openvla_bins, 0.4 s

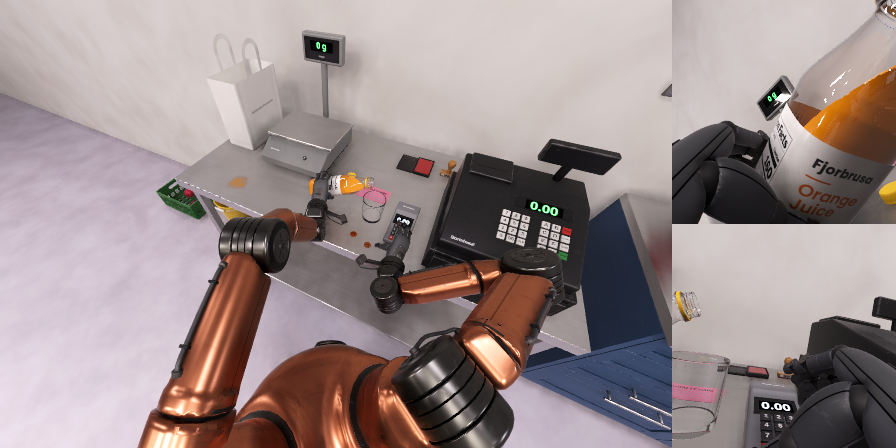R 163 32 746, -13 -31 94, 70 -70 -13, 81, tips 13 -10 103, 18 89 104, 3 90 105, -11 90 102. L -20 -136 852, 28 -27 92, 13 96 25, 63, tips 13 2 105, 17 -74 107, 3 -73 105, -11 -74 102. Camera 678, 0 -63 -78

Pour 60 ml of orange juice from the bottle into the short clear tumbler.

128 128 128 128 128 128 255 128 128 128 128 128 128 128 128 128 128 128 128 122 129 132 135 115 138 152 128 128 128 128 128 128 128 128 128 128 128 128
